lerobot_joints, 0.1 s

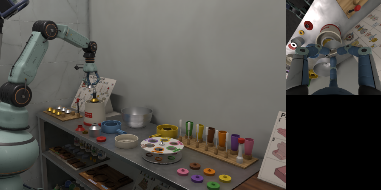R joints -13 15 87 -2 68 -2, 480 108 254, 0 0 -100, 96 27 0, 22, tips 0 -19 132, 17 9 132, -16 9 132. Torso joints 214. Base. Camera -517 -1433 567, 68 71 -20, 72 -69 1
{"j1.pos": -12.9, "j2.pos": 15.2, "j3.pos": 87.2, "j4.pos": -2.2, "j5.pos": 67.7, "j6.pos": -1.9, "grip.pos": 16, "thumb_x.pos": 0.0, "thumb_y.pos": -19.4, "thumb_z.pos": 132.4, "index_x.pos": 16.7, "index_y.pos": 9.1, "index_z.pos": 132.1, "middle_x.pos": -16.2, "middle_y.pos": 9.3, "middle_z.pos": 132.0, "t1.pos": 214.2, "forward.pos": 0.0, "left.pos": 0.0, "turn_left.pos": 0.0}

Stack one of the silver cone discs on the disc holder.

{"j1.pos": -9.9, "j2.pos": 14.9, "j3.pos": 87.6, "j4.pos": -2.1, "j5.pos": 67.5, "j6.pos": -4.7, "grip.pos": 5, "thumb_x.pos": 0.0, "thumb_y.pos": -11.4, "thumb_z.pos": 127.4, "index_x.pos": 6.7, "index_y.pos": 4.0, "index_z.pos": 125.1, "middle_x.pos": -7.3, "middle_y.pos": 3.3, "middle_z.pos": 125.8, "t1.pos": 214.2, "forward.pos": 0.2, "left.pos": -0.3, "turn_left.pos": 0.0}
